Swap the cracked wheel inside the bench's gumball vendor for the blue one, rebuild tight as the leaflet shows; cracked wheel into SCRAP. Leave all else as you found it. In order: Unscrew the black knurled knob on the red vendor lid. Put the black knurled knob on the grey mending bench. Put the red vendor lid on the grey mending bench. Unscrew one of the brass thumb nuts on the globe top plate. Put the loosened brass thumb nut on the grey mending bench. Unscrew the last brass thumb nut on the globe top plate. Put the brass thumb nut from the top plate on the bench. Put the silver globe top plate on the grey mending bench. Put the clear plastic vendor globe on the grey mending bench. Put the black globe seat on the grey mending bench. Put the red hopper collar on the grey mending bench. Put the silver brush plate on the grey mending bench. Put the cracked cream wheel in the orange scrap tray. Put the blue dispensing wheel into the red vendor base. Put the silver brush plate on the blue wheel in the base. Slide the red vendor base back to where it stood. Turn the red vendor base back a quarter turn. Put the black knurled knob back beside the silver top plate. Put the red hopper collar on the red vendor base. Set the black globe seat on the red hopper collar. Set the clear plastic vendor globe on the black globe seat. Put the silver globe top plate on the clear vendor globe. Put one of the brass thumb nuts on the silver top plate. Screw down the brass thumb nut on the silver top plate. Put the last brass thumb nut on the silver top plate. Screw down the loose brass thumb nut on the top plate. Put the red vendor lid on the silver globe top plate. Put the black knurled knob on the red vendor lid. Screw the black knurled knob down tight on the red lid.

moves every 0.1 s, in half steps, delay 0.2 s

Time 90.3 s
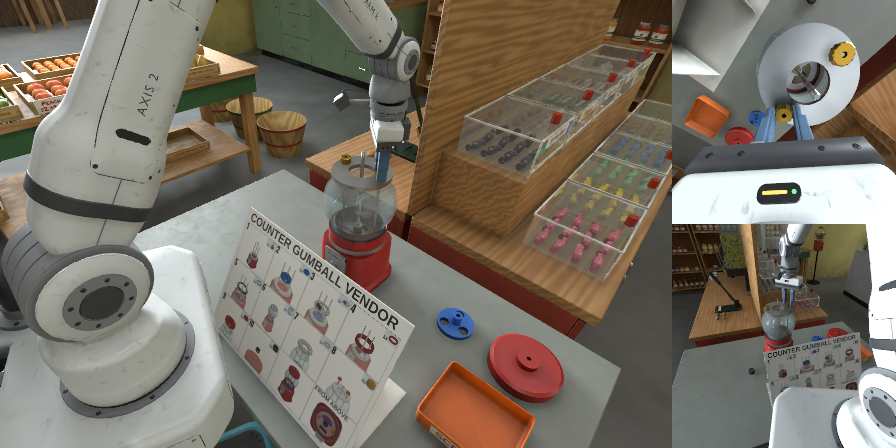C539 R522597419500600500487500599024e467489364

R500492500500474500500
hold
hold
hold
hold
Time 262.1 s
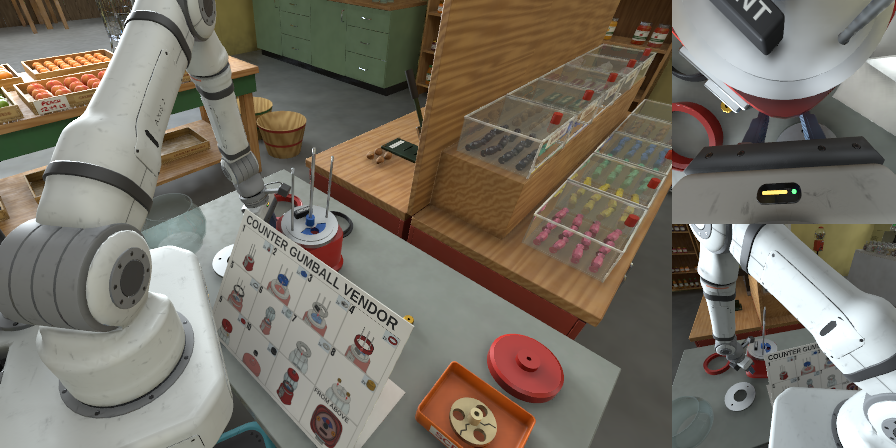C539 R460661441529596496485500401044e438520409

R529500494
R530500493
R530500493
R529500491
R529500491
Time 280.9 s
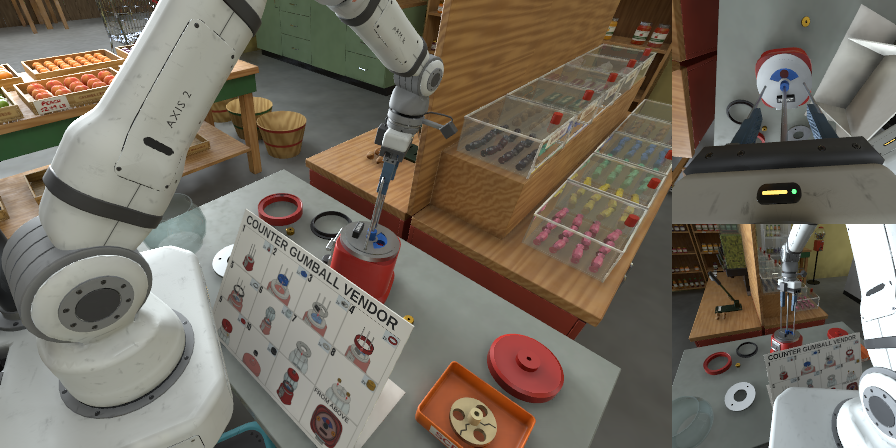C539 R525604421485599494467489406065e477498371

R510500497497484503500
R509500498
hold
R504500502496500501500
hold
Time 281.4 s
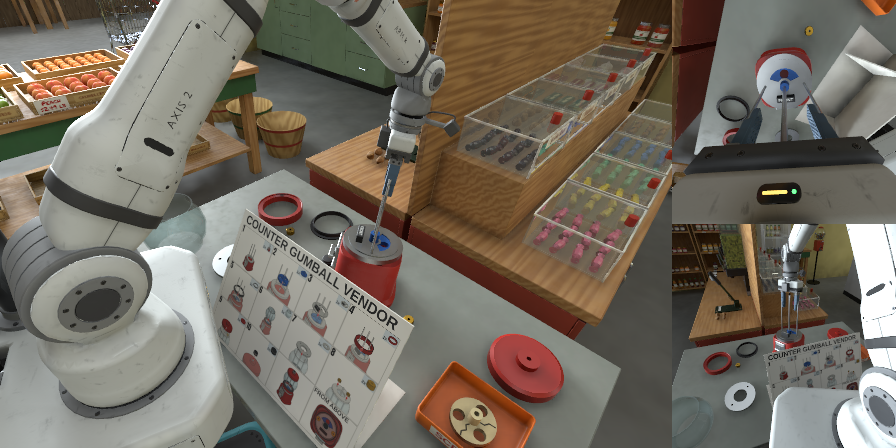C539 R526604419485599492480489403065e478498371

hold
hold
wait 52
R499502496499500498500
R492504491500502494500
R487506490502502493500
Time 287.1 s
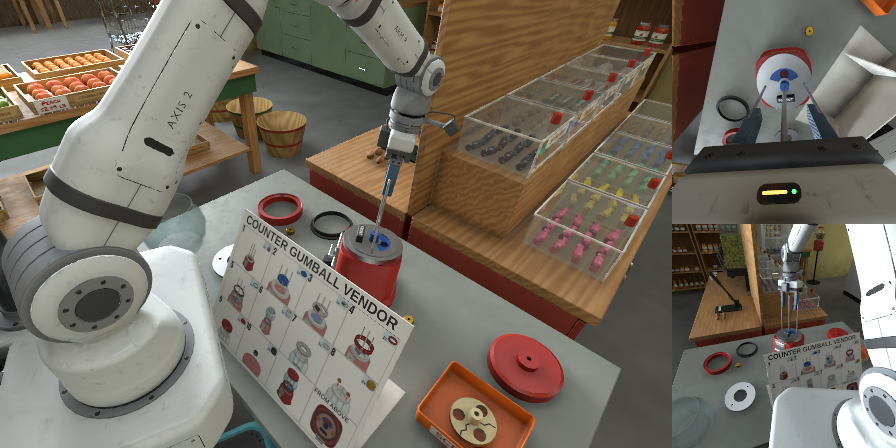C539 R526604419485599492480489403065e478498371

R487506490502502493500
R487506490502500493500
R485506489502500493500
R485506492499500493500
R485504497499502493500
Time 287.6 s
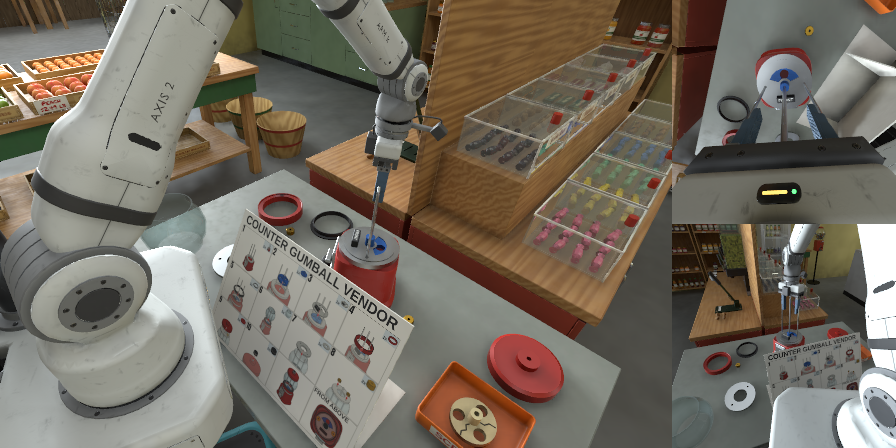C539 R521606416493600497479495402065e473493367

R486500502498502494500
R487498506495500494500
R485496507495500494500
R479496510495498494500
R486498512496492495500
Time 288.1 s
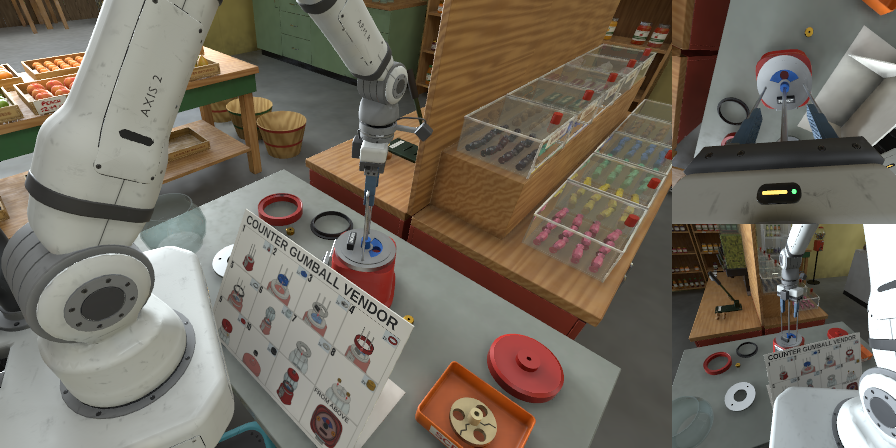C539 R517606415500600497478497402065e467489365

R498500513496484498500
R505502515496480501500
R506502513496478501500
R506502513497476500500
R506502513497478500500
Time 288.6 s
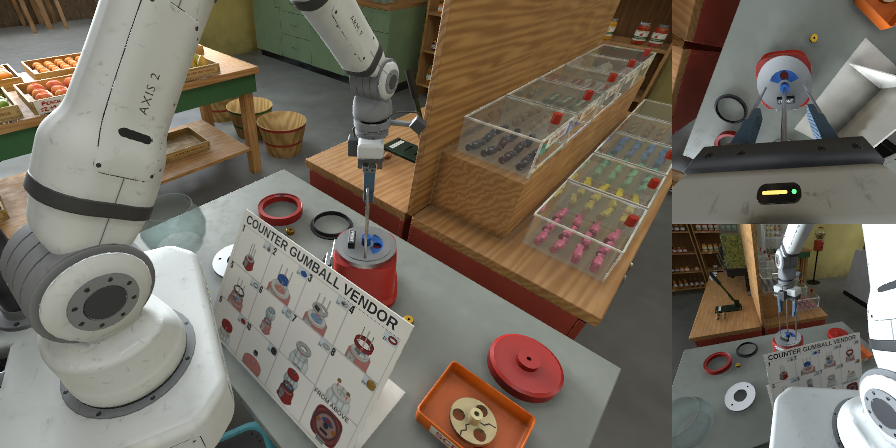C539 R517606418504600497490497401065e466489366

R505502515497478500500
R505502515497478500500
R505502515496480498500
R505502515496480498500
R503502516496478498500
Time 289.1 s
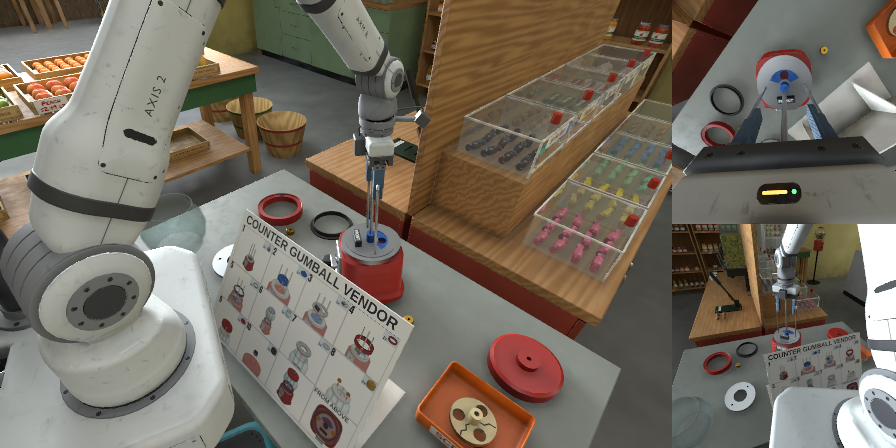C539 R519606420504600498511497401065e467490368

R502502514496478498500
R502502514497478497500
R502502512499480498500
R502502506499484498500
R503502497500490500500
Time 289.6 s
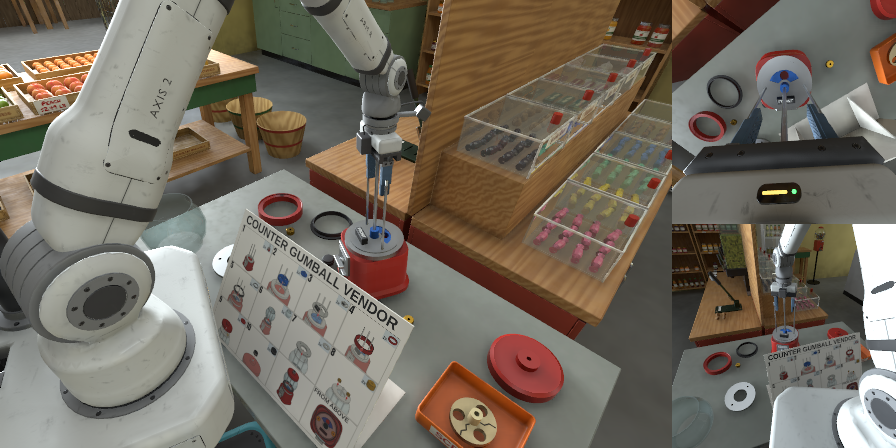C539 R522606424505600499531497405065e469492370

R504500489503496500500
R503500485506498500500
R503498482506498500500
R503498479506498500500
R497500484504492502500
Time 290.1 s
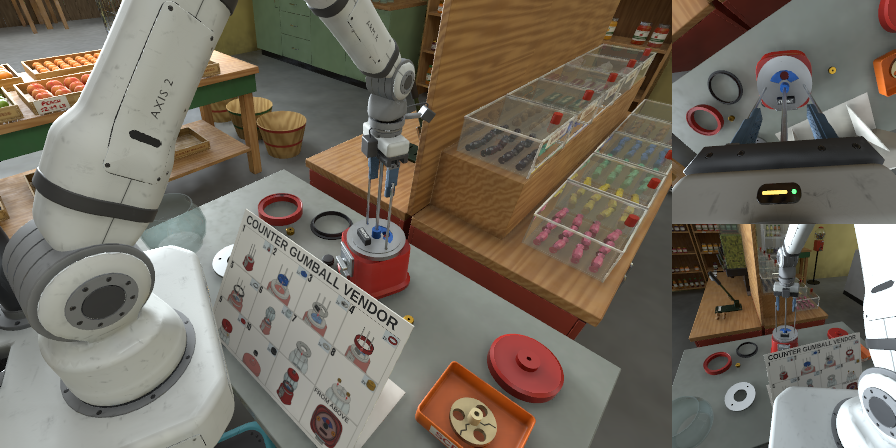C539 R523606423503600503537501407065e470492368

R491502492500486500500
R486502496499484498500
R485502495500482500500
R485502495500482500500
R485502495500482500500
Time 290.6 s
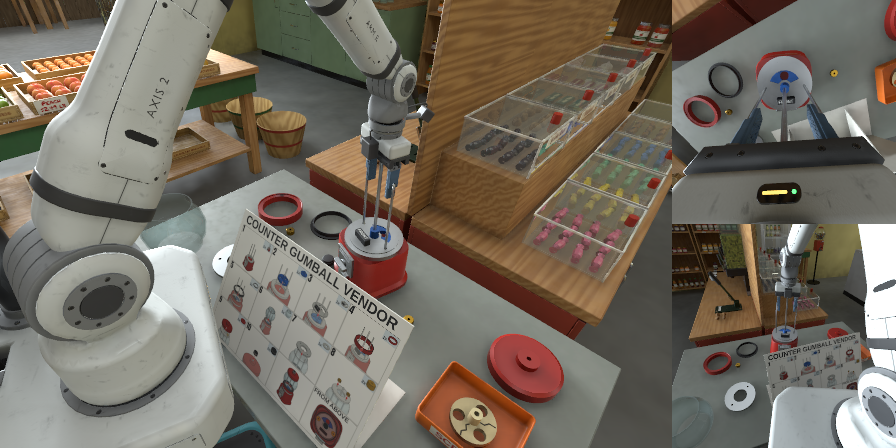C539 R522606422502600505546504412065e470491366

R485502495500482500500
R485502495500482500500
R485502495500482500500
R485502495500482500500
R486502493500482500500
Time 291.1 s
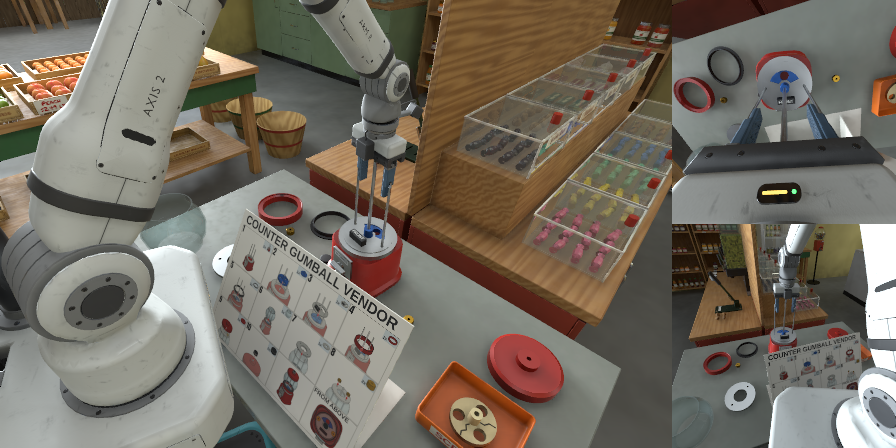C539 R519606422501600506561504421065e468490366

R489504496498484501500
R493504501497492500500
R497506503494498500500
R500506503
R500506503496500501500
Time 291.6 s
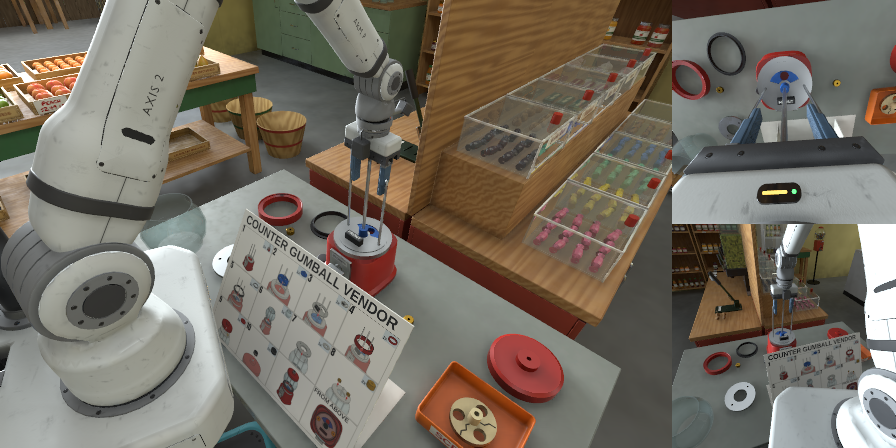C539 R516606424500600504570503429065e467490367

R500506503496500501500
R498506501
R499504498498498501500
R499504496
hold
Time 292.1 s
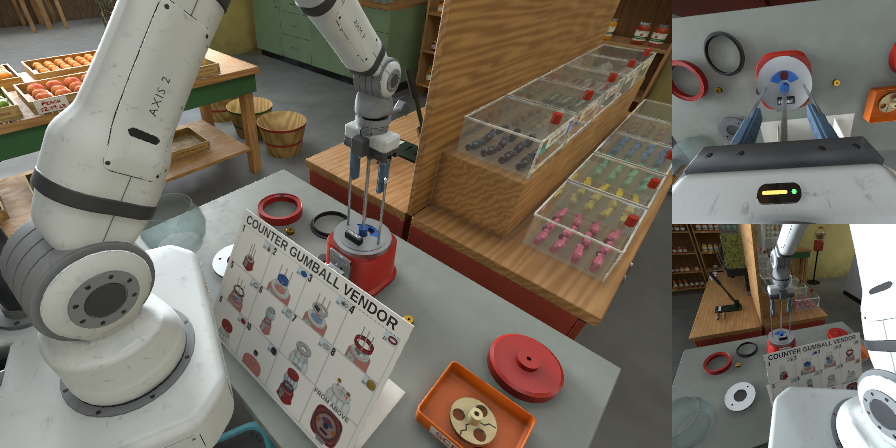C539 R516607426500600500570500428065e468492370

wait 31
R499504496500498500490
R499504496500498500490
R499504496500498500490
R500502497500500500488
hold
hold
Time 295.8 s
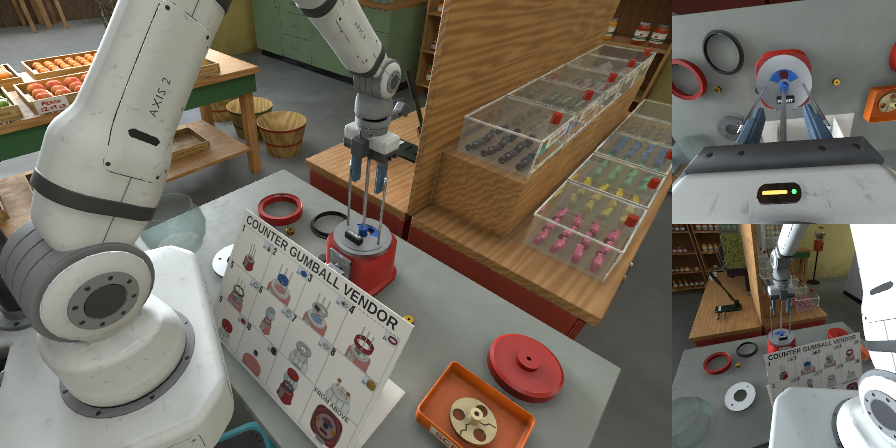C539 R516608425500600500570500429055e468492370

hold
hold
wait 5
R500488500
R500470500
R500446500
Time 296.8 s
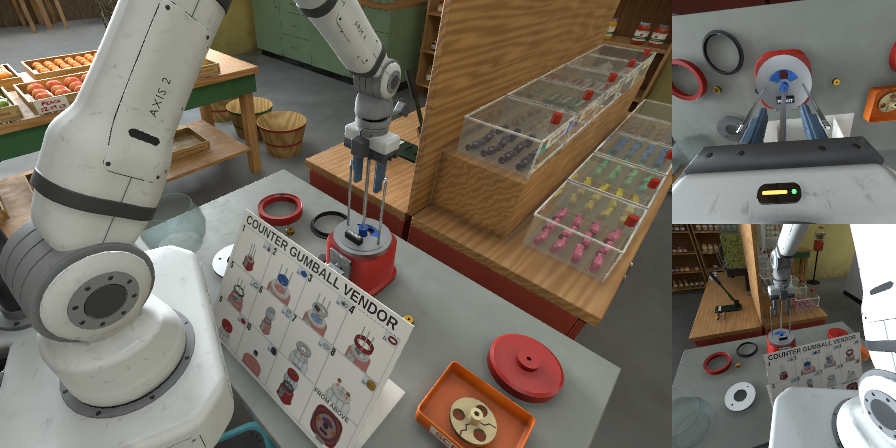C539 R516607425500600500570500429048e468492370

R500426500
R500414500
R496418498
R485438492502506499500
R471462485503514497500
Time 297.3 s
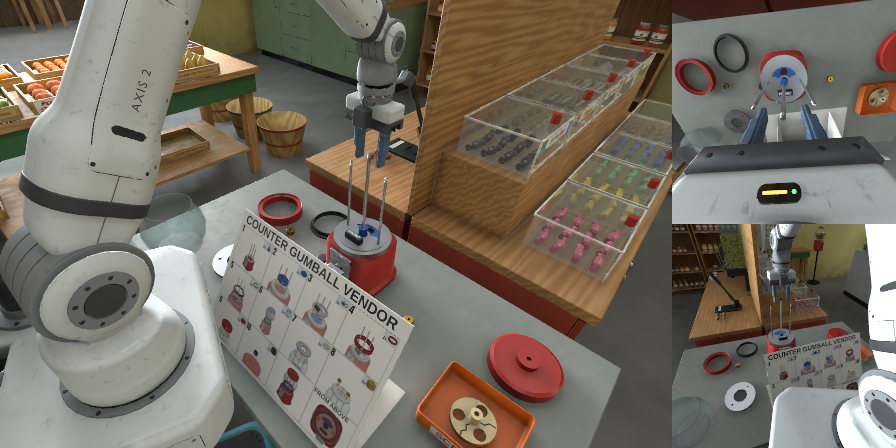C539 R516590425500600500570500428048e463487365

R454484474505524493500
R440502467508534491500
R442524478507538489500
R454548495507538489500
R467574517505540488500
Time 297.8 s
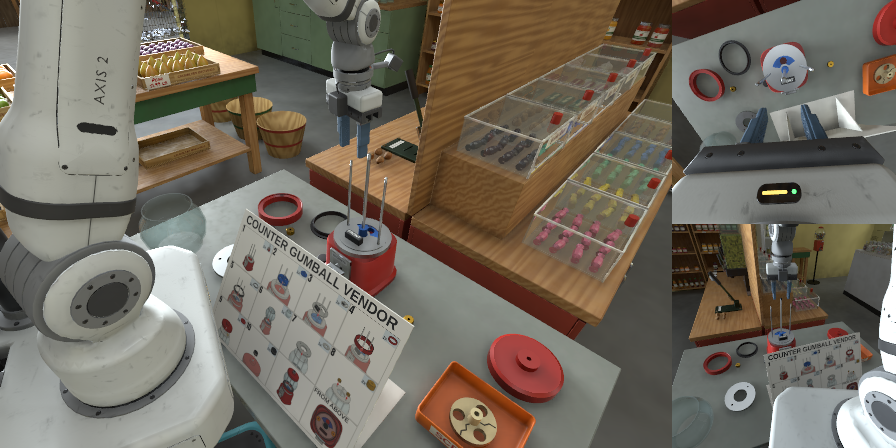C539 R505584420507600504553500415048e453480355

R475588526505542488500
R478594532504544486500
R478596532504544486500
R478596532503544485500
R476596531501544486500
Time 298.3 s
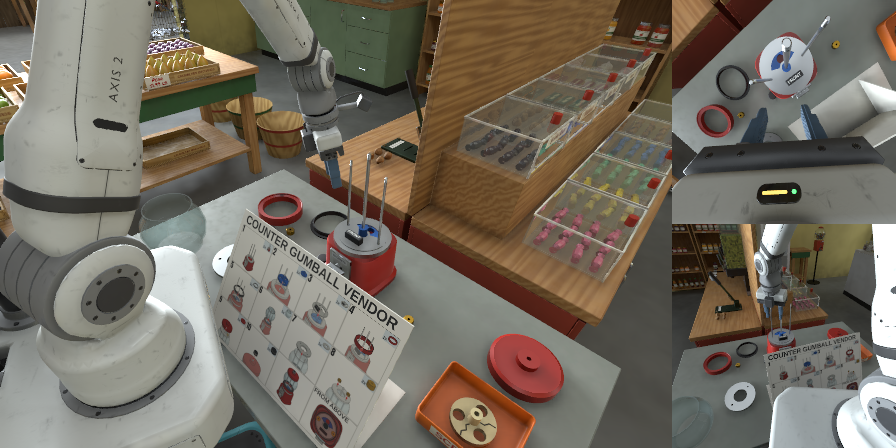C539 R497605425521598503517500402048e451483364

R476594531498544486500
R478594529498544486500
R478594527497544484500
R476594528497544484500
R476596528495544485500
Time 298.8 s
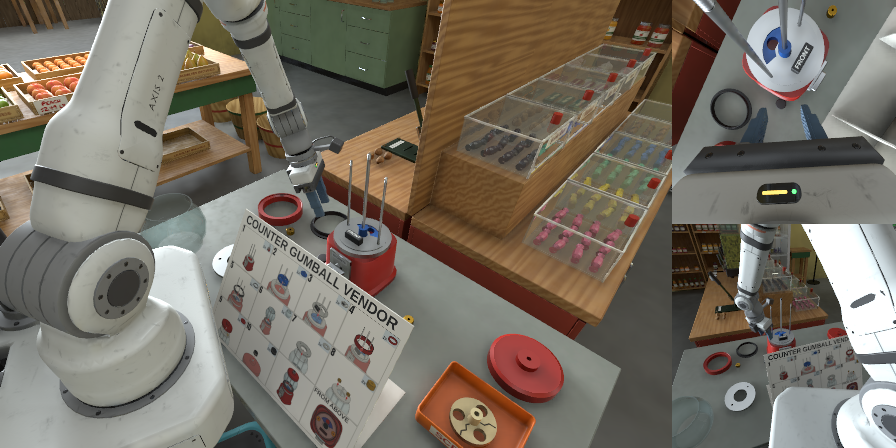C539 R491631434533594491477499403048e453498388

R476594528494544487500
R478584524494540487500
R480570520494532490500
R485550513496522495500
R491530508497514497500
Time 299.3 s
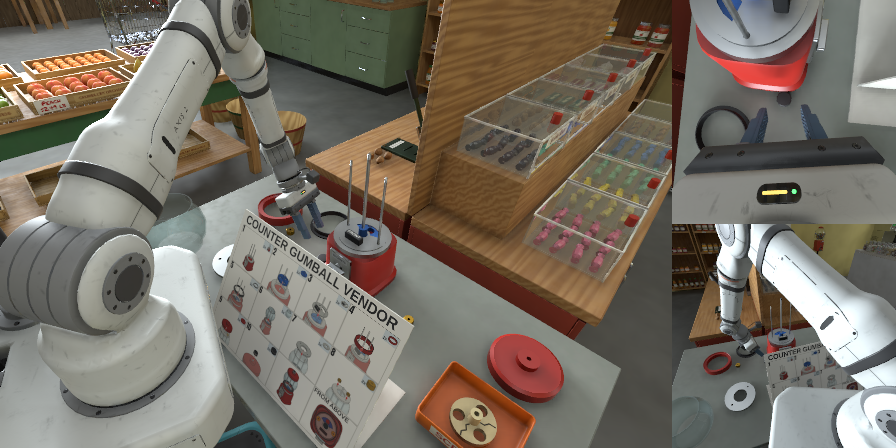C539 R485656441539588472441500419048e450523409

R497512503
hold
R500500500
hold
hold
hold
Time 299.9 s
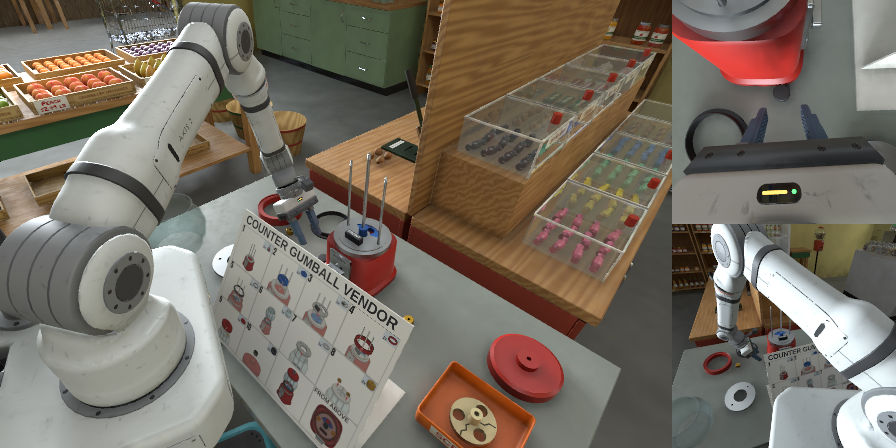C539 R484661443538587467434500424048e450533414

hold
R505506496
R510516494
R518530490
R522540486
R523540483
R521536485
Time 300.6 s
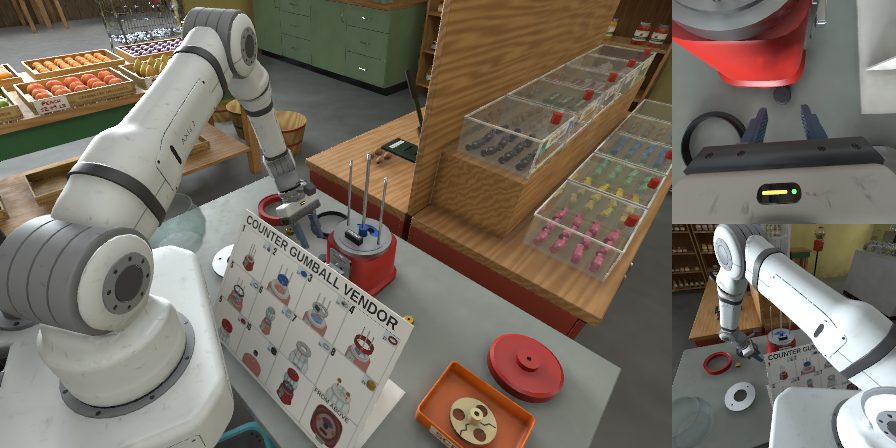C539 R486665442538587467435500424048e451535415

R518526487
R514522488
R511516491
R509514492
hold
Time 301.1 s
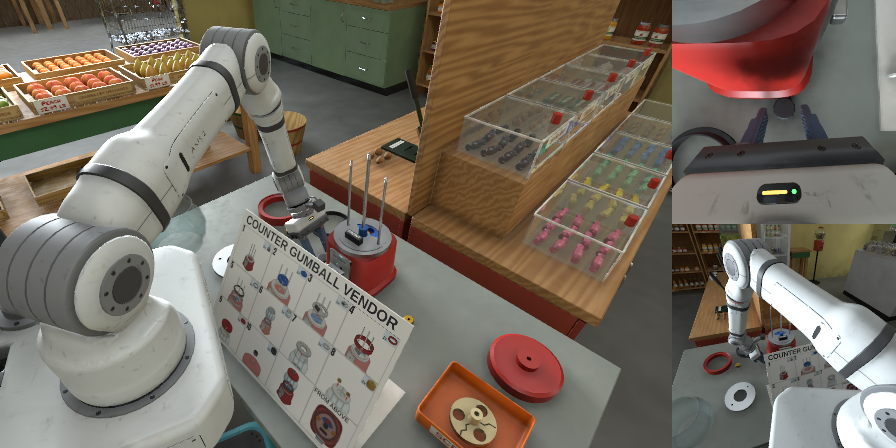C539 R491674438538587467435500424048e456542415

R502502499
hold
R499500498500500500460
R500500500500500500460
R500498500500500500460
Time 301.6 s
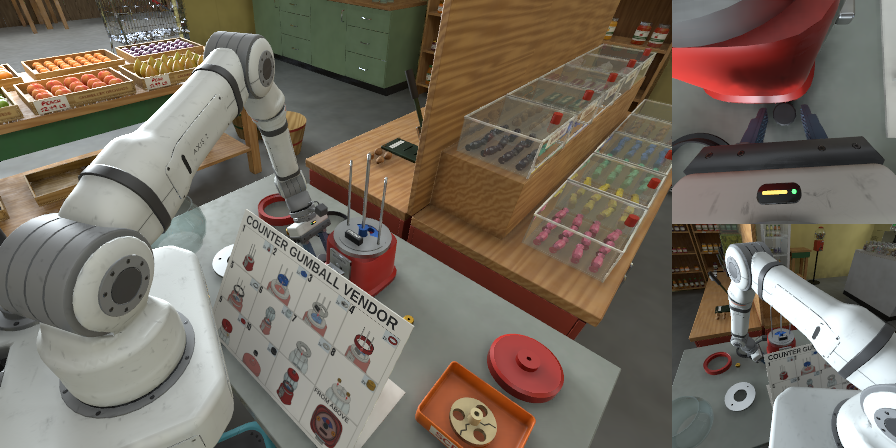C539 R492676437538587467435500424048e457543416

R500498500500500500464
hold
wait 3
R494492505
R485484510
R470482515500494500500
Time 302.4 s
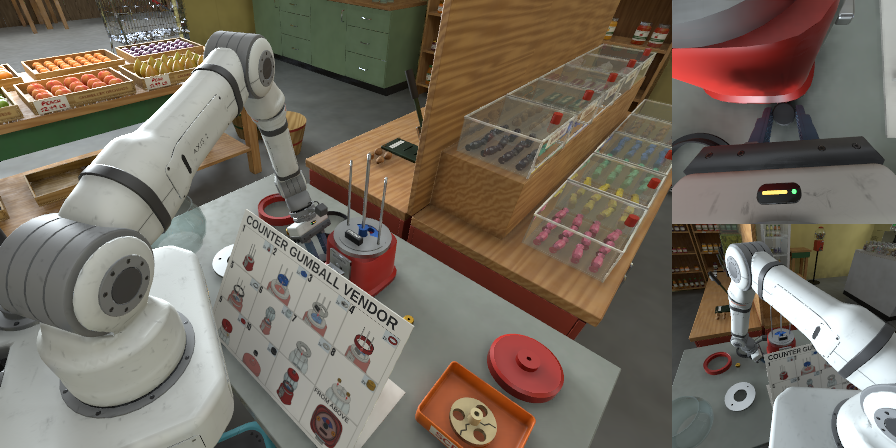C539 R492676437538587467435500424033e457543416

R456486516500484500500
R440490519500474500500
R431494517500470500500
R429498516500468500500
R436500515500470500500
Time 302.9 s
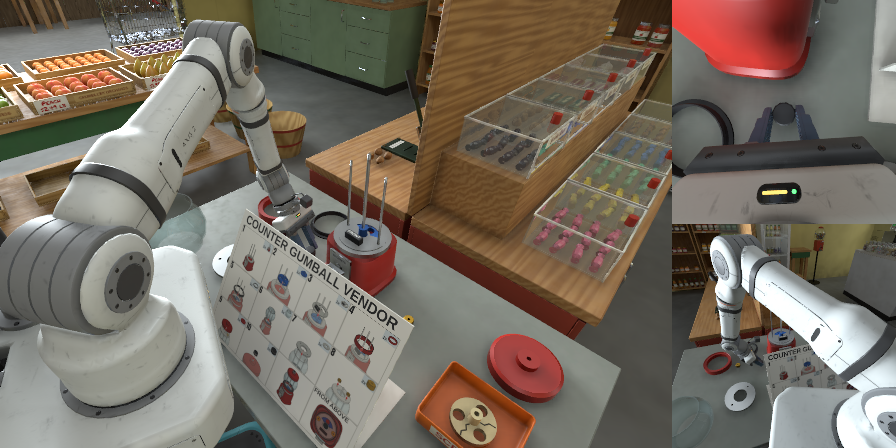C539 R481672442542587473446500416033e449539417

R455508512501480502500
R474514506501488502500
R488520502
R496518501
R500512500
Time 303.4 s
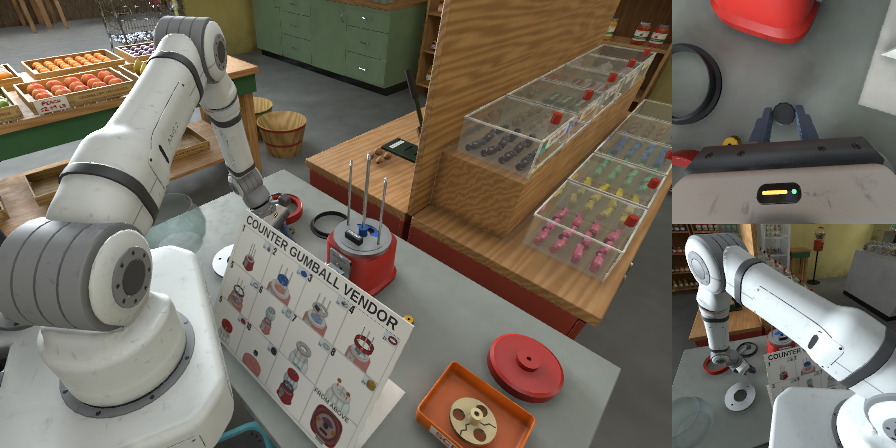C539 R468674445546587482464500407033e437538418

R500504500
hold
hold
R500502500500500500517
hold
hold
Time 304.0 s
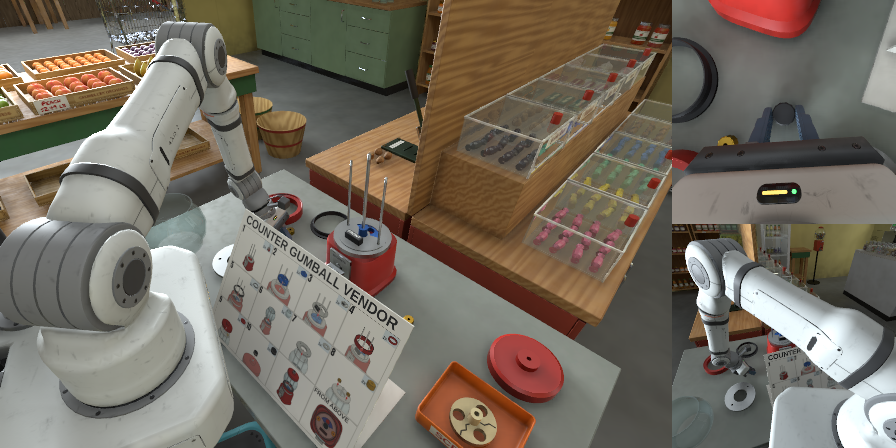C539 R468676445546587482464500407033e437540419

hold
hold
hold
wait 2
R500486500
R500472500501500504500
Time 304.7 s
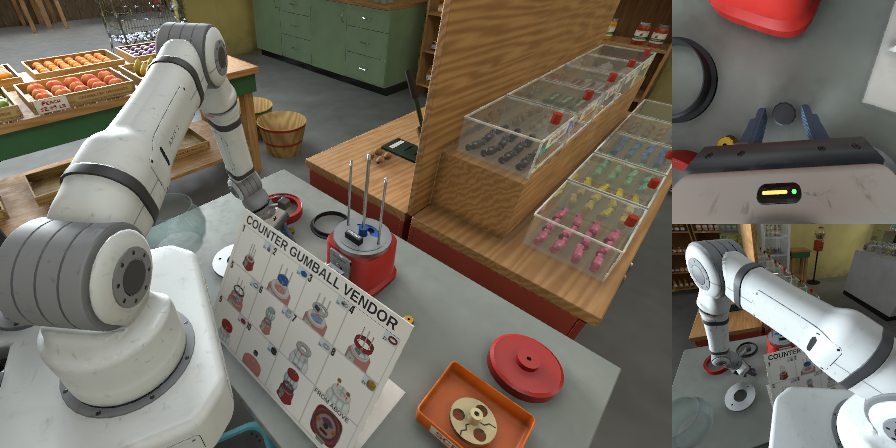C539 R468676445546587482464500407050e437540419

R498456501504496507500
R495446504505492512500
R490450513505480522500
R486462520507466530500
R483472523507456533500
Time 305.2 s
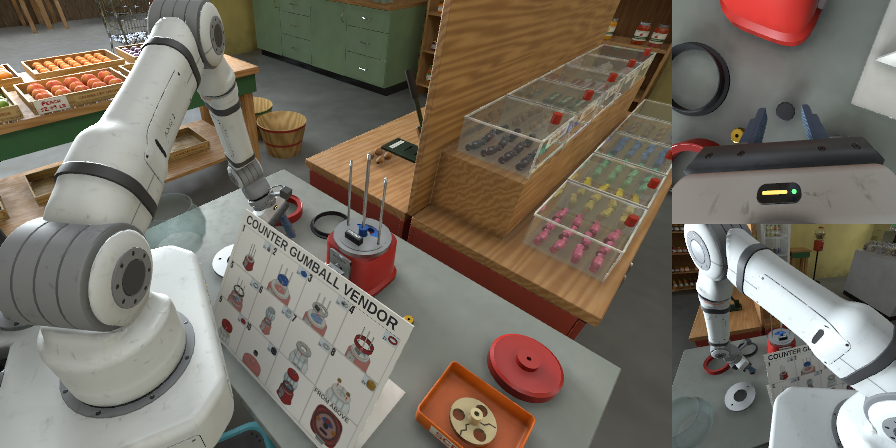C539 R467666446541590487468500405050e438531415

R481476524504450533500
R481480524501444528500
R484482521500438521500
R487482522499432514500
R487482519497430508500
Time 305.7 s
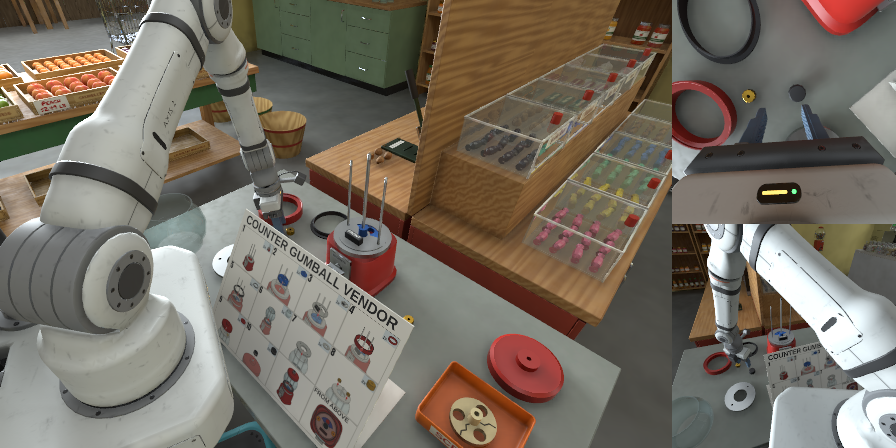C539 R462659451516599502513500401050e444520409

R486484520497428505500
R486486520497428505500
R487486519495428504500
R489484518497430503500
R489486518497432503500
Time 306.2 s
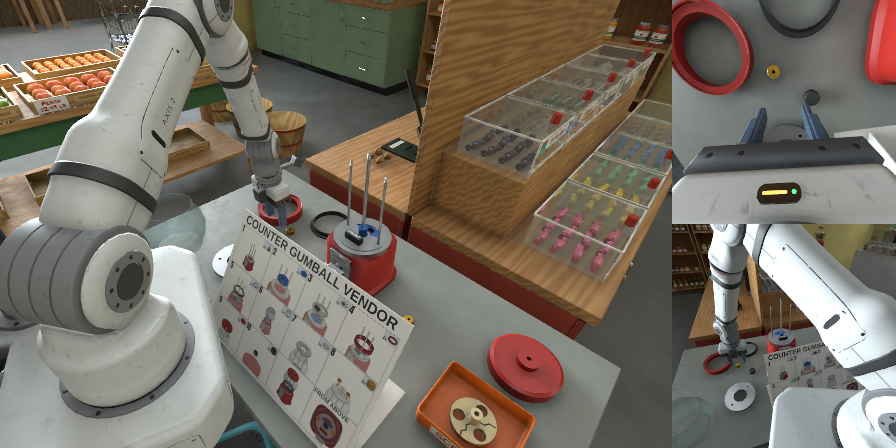C539 R459655457506600506571500430050e445518407

R489486518496436501500
R492490512496452501500
R494494508498470501476
R493500511504486499500
R490504516513494497500
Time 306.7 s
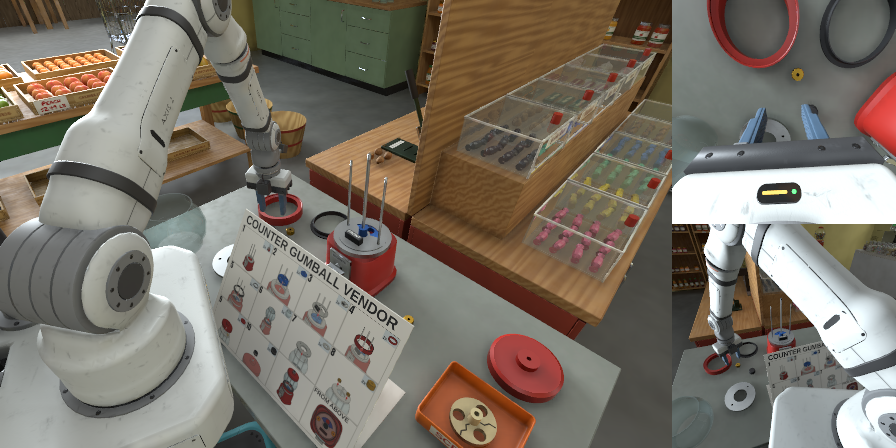C539 R456652461501600504597500476050e444517407

R483508530523494496500
R478510539532494494500
R477512544535494494500
R475510545536494493500
R477508544537494494500
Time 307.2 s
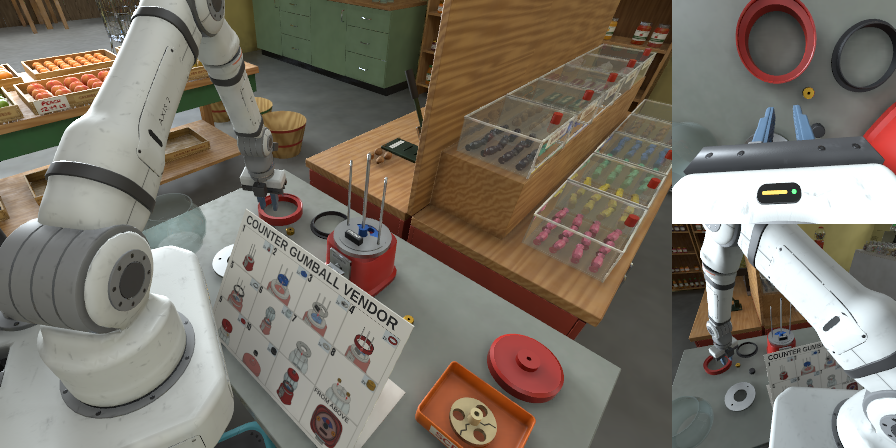C539 R452654468504597523599500484026e442518407

R474508543536494496500
R473508542536494496500
R474508543536492496500
R474508540534490497500
R476506539534492497500
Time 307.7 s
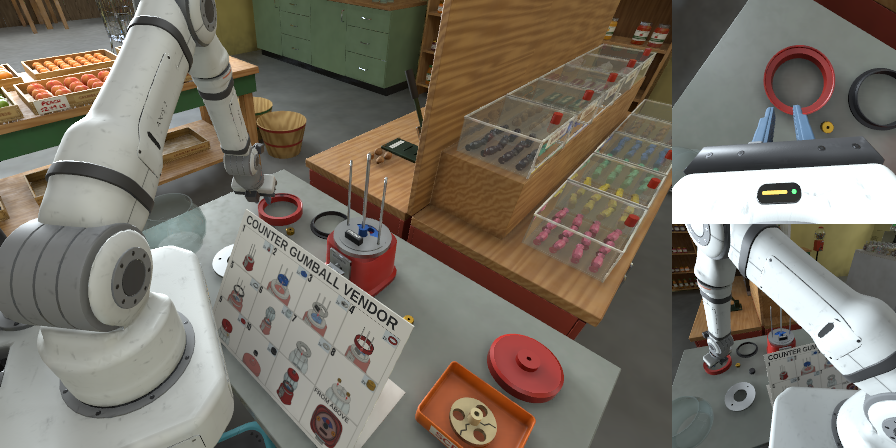C539 R445656480506584554599500490026e438522411

R480506532528494499500
R485504523520496499500
R492500512510498499500
hold
hold
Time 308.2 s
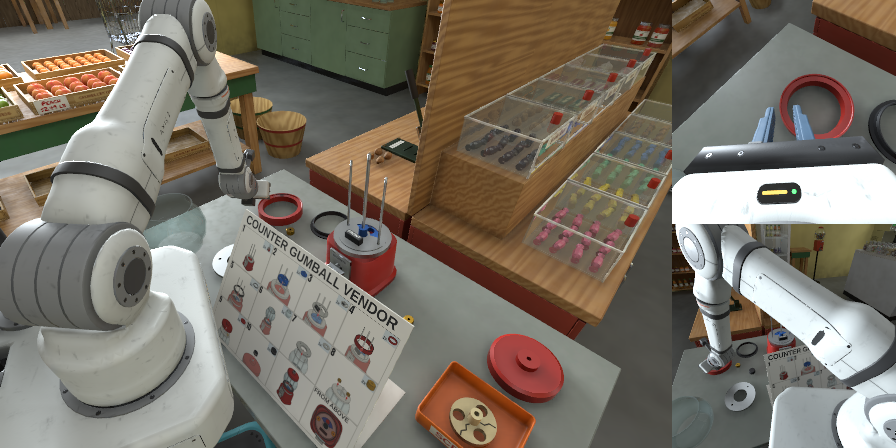C539 R440658489503569573600500496026e435530415

hold
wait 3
R501510507
R501522517
R500536531
R500546537
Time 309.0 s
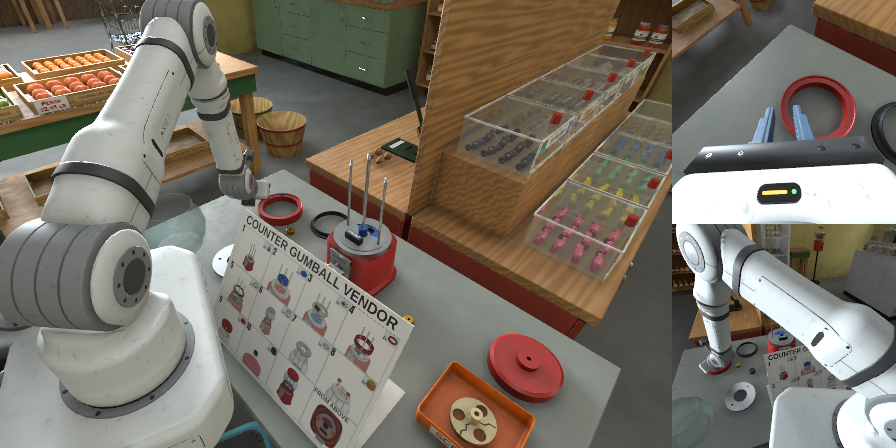C539 R440659490503569573600500496026e435531416

R499546530
R500540518
R499532508
R500526503
R500514500
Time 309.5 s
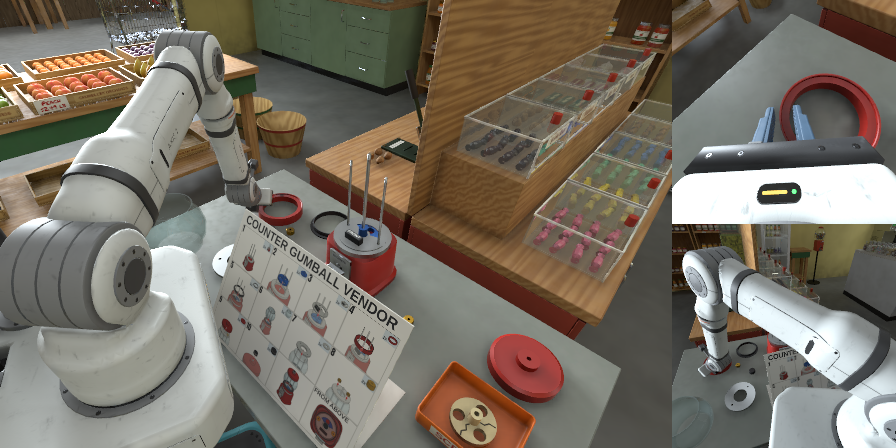C539 R440670498503569573600500496026e435543420

R501504502
hold
R500500500500500500474
hold
hold
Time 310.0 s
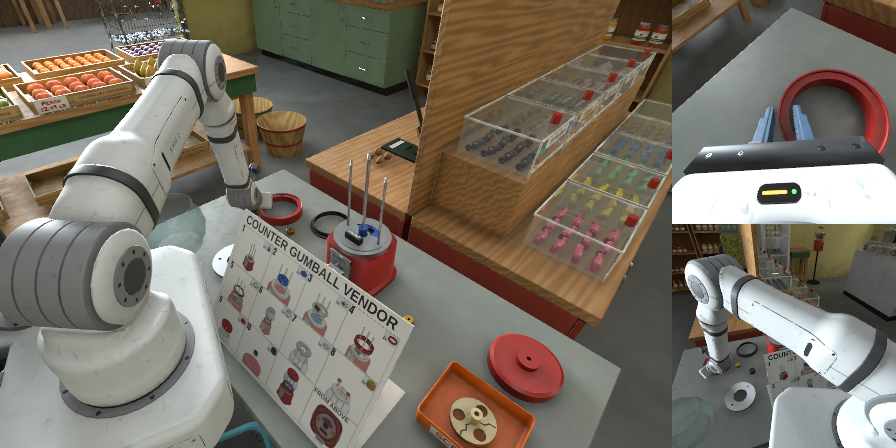C539 R440673498503568573600500496026e435547421

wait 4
R500500500
hold
hold
R500486500
R502470499
R511442491
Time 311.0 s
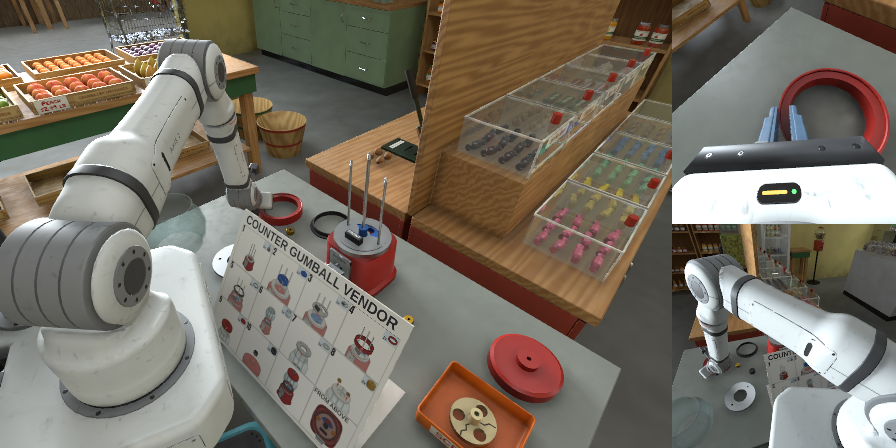C539 R440673498503568573600500496015e435547421

R522422479502502499500
R532408467502504499500
R540406458500506497500
R545406454500506497500
R545408454500504497500
